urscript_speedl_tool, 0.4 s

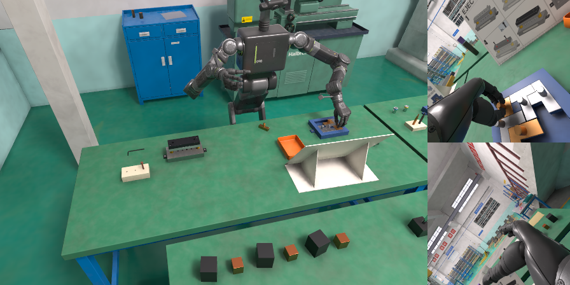R 123 604 1158, 92 -13 -37, -39 -11 -92, 96, tips 15 -12 123, 21 106 124, 4 106 125, -13 107 122, -28 104 102. L 720 1031 1346, 9 99 -5, -35 8 93, 5, tips 15 -36 124, 24 -57 125, 6 -55 126, -9 -40 61, -21 -37 55. Base. Camera 1081, -1 65 76, 100 2 0

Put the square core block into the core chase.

speedl(in_tool([0.000, -0.001, 0.000, 0.00, 0.00, 0.00]), a=5) # right
rq_move(0) # right
set_thumb([0.000, 0.000, 0.000]) # right
set_index([0.000, 0.000, 0.000]) # right
set_middle([0.000, 0.000, 0.000]) # right
set_ring([0.000, 0.000, 0.000]) # right
set_little([0.000, 0.000, 0.000]) # right
speedl(in_tool([0.000, 0.000, 0.000, 0.00, 0.00, 0.00]), a=5) # left
rq_move(211) # left
set_thumb([0.000, 0.027, 0.003]) # left
set_index([0.001, -0.023, 0.003]) # left
set_middle([0.000, -0.025, 0.001]) # left
set_ring([0.000, 0.000, 0.000]) # left
set_little([-0.002, 0.002, 0.003]) # left
set_base([0.000, 0.000, 0.000])
